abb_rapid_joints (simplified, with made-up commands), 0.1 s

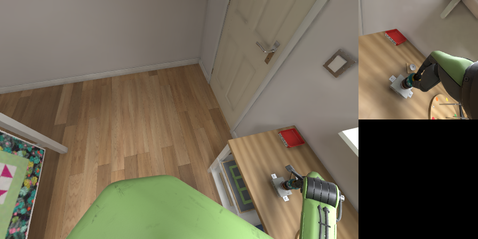R joints -7 28 112 -78 46, 429 -352 129, -3 -4 -100, 80 -59 0, 10, tips 16 29 124, 15 64 125, 7 44 63, -10 43 56. Torso joints 870. Base. Camera 109 33 789, 44 26 -86, 51 -86 0
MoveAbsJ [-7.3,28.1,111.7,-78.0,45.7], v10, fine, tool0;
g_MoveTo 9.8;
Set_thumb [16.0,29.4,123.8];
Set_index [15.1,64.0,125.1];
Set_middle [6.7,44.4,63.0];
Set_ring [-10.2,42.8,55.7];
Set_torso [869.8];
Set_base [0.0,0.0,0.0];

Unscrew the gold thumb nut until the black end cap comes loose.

MoveAbsJ [-7.2,28.0,111.8,-78.2,45.6], v10, fine, tool0;
g_MoveTo 0.0;
Set_thumb [19.6,65.7,106.0];
Set_index [22.7,27.6,106.2];
Set_middle [6.7,44.7,62.9];
Set_ring [-10.2,43.0,55.5];
